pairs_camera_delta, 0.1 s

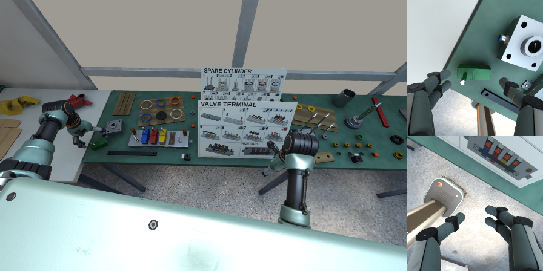R 283 147 685, 0 51 86, 86 -43 26, 36, tips 0 -27 145, 12 27 147, -12 26 147. L -548 23 823, 0 50 86, 88 -40 24, 88, tips 0 53 146, 12 -52 146, -12 -52 147. Base. Camera 788, 0 -51 -86

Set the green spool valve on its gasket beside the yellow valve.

R: position x=+0 y=+0 z=+0 grip=-1 thumb thumb_x=+0 thumb_y=+0 thumb_z=+1 index index_x=+0 index_y=+0 index_z=+0 middle middle_x=+0 middle_y=+0 middle_z=+0 | L: position x=-1 y=+8 z=+12 rotation rx=+0.0 ry=+0.0 rz=+0.1 grip=+1 thumb thumb_x=+0 thumb_y=+0 thumb_z=+0 index index_x=+0 index_y=+0 index_z=+0 middle middle_x=+0 middle_y=+0 middle_z=+0 | base forward=+0 left=+0 turn_left=+0.0
